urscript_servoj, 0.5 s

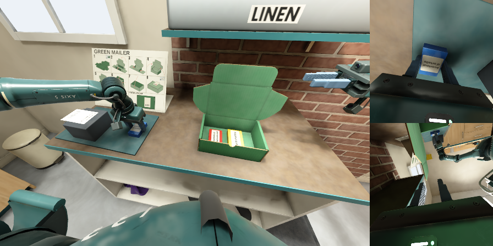R joints 114 60 -123 66 11 86 83, 517 -290 261, 3 100 -8, -100 3 -2, 32. L joints 110 62 -118 112 -94 69 -133, 460 288 25, 20 -1 -98, 5 100 0, 49. Torso joints 292. Base. Head 10 42. Camera 112 14 406, 73 13 -67, 17 -99 0
servoj([1.9820, 1.0391, -2.1446, 1.1472, 0.1984, 1.4992, 1.4457]) # right
rq_move(180) # right
servoj([1.9178, 1.0742, -2.0548, 1.9556, -1.6324, 1.2103, -2.3214]) # left
rq_move(141) # left
set_torso([0.292])
set_base([0.000, 0.000, 0.0000])
set_head([0.1729, 0.7329])

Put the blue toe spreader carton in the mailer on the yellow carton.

servoj([1.9801, 1.0382, -2.1446, 1.1454, 0.1990, 1.5001, 1.4447]) # right
servoj([2.0301, 0.9936, -2.0252, 1.9523, -1.5177, 1.2951, -2.2772]) # left
rq_move(149) # left
